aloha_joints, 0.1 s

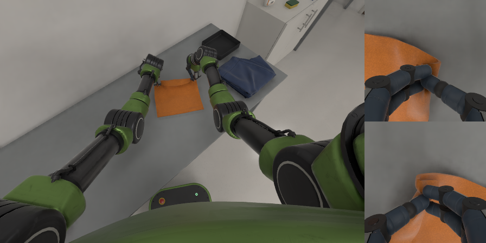R joints 1 37 53 25 -53 139, 754 -194 98, 6 0 -100, -86 -51 -5, 0, tips 0 -4 141, 12 6 145, -12 6 145. L joints -20 43 41 -23 -45 -146, 752 17 98, 6 0 -100, 100 6 6, 0, tips 0 3 140, 12 -1 142, -12 -7 145. Torso joints 698. Base. Camera 98 -12 883, 43 -8 -90, -18 -98 0
[-0.344, 0.750, 0.721, -0.393, -0.790, -2.556, 0.00, 0.000, 0.003, 0.140, 0.012, -0.001, 0.142, -0.012, -0.007, 0.145, 0.015, 0.638, 0.921, 0.437, -0.922, 2.432, 0.00, 0.000, -0.004, 0.141, 0.012, 0.006, 0.145, -0.012, 0.006, 0.145, 0.698, 0.000, 0.000, 0.000]

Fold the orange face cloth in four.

[-0.353, 0.661, 0.900, -0.382, -0.855, -2.578, 0.00, 0.000, -0.012, 0.131, 0.012, 0.010, 0.136, -0.012, 0.010, 0.137, 0.016, 0.571, 1.053, 0.422, -0.959, 2.451, 0.00, 0.000, 0.013, 0.131, 0.012, -0.010, 0.136, -0.012, -0.011, 0.136, 0.698, 0.000, 0.000, 0.000]
